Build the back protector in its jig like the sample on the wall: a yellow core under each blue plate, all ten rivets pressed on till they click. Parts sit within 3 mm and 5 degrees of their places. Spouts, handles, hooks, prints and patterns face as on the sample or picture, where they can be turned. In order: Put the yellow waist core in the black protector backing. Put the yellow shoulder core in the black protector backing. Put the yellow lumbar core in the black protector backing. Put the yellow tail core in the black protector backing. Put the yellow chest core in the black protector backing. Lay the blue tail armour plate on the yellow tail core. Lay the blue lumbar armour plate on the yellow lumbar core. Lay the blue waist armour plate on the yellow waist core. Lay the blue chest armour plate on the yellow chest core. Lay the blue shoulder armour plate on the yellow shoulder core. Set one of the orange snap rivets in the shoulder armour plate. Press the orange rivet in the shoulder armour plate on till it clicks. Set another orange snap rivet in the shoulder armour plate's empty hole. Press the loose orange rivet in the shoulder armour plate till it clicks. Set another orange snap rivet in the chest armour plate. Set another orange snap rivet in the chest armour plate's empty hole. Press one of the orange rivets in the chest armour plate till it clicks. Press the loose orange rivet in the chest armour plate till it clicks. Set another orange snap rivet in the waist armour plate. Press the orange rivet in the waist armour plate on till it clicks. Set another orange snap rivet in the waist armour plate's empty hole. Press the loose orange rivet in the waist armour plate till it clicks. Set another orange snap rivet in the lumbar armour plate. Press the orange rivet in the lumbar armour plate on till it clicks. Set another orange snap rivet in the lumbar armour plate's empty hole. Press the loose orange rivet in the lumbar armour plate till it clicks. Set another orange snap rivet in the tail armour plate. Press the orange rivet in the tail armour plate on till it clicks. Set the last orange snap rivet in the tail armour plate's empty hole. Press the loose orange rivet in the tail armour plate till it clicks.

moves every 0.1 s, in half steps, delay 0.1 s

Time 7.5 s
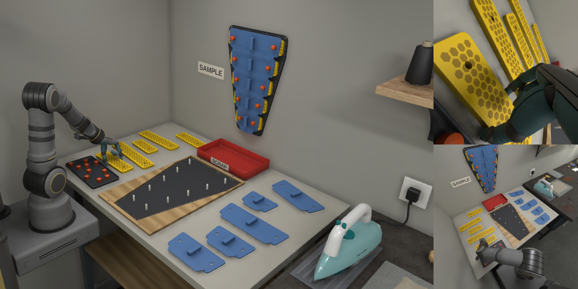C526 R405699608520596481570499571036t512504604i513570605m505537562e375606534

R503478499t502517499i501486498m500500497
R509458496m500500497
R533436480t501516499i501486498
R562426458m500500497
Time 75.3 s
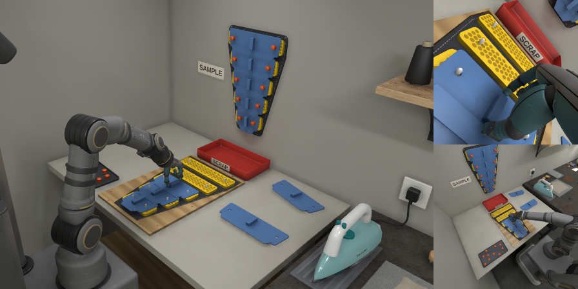C526 R471692561500600500569500572031t513510605i513569605m505538552e425608478

R502456501i500502500m500499504
R501456498t500499500m500500505
R500470500m500500505
Rm500500505
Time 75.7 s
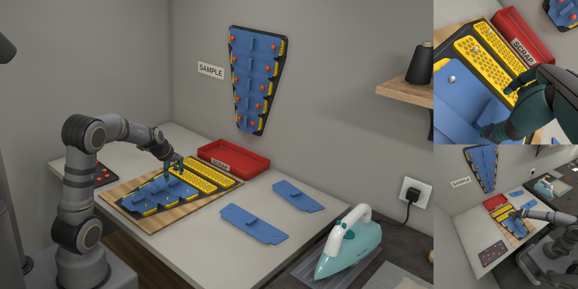C526 R471685561500600500569500572036t513507605i513572605m505537556e424607475

Rm500499504
R503498499m500499504
hold
hold
hold
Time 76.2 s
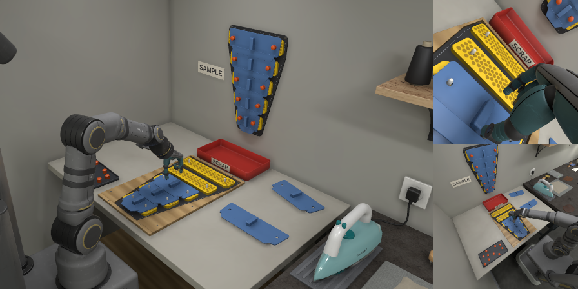C526 R471684561500600500569500572035t513507605i513572605m505536562e424607475

B504500500
B516501500
B531502500
B539502500
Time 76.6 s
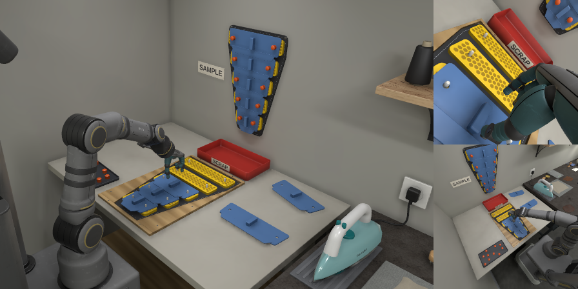C526 R473683563500600500569499572035t513507605i513572605m505536562e425607476

B535502500
B520501500
R498496496500500500500
R496496495
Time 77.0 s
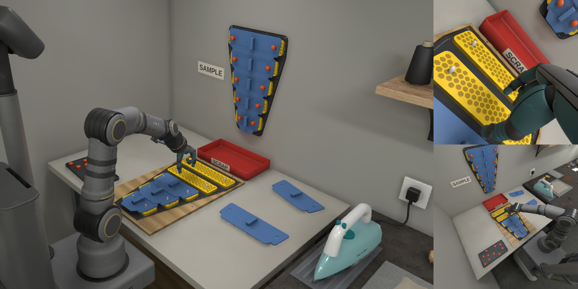C526 R482684573500600500569500572035t513507605i513572605m505536562e434607486

hold
hold
hold
hold
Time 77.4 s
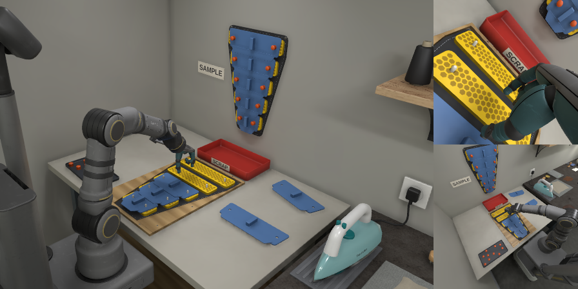C526 R481684572500600500569500572035t513507605i513572605m505536562e434607486

R535500493506518506500t500501500i500499500
R573500488512536512500t500507500i500493500
R616500478522558518500t500511500i500489500
R639500474529570518500t500504500i500496500m500500499
R651500470533576515500i500499500m500501500
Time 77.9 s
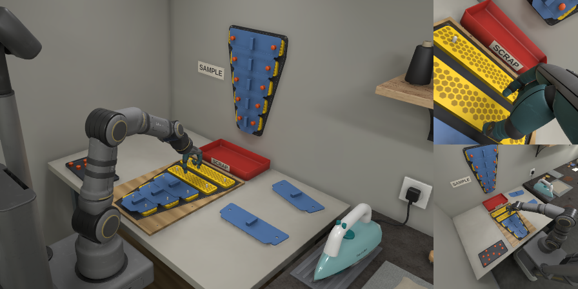C526 R490684571495600505580501560027t513512605i513566605m505536562e436607488

R657500468535580512500t500503500i500497500
R657500468537580508500
R657500468538580507500t500504500
R654502469539580500500t500504499i500495499m500499500
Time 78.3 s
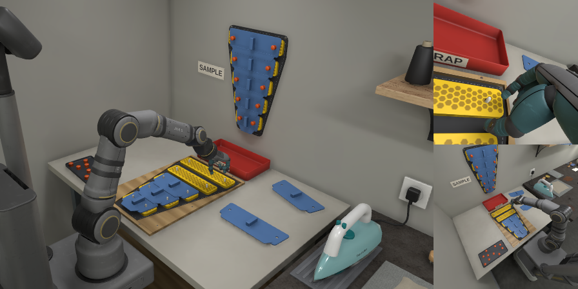C526 R515684566494596527598500520022t513516605i513562606m505537562e442610493

R653502471540580496500t500501500i500499500
R650502471538582490500
R650502471536582487500
R649502473534582483500
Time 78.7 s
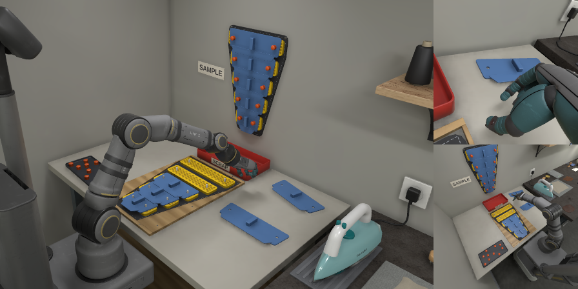C526 R541684562512588547597501474018t513518605i513560605m505536562e449617502

R650504476532580477500
R646512478530578474500
R636524484525574473500
R602542489518558478500
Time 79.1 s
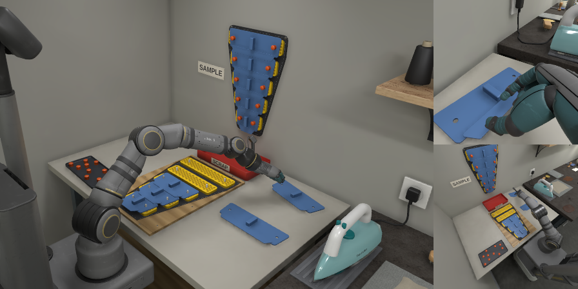C526 R567685557543575549575501434018t513518605i513560605m505536562e457632516

R567552494512540484500
R533542496
hold
hold
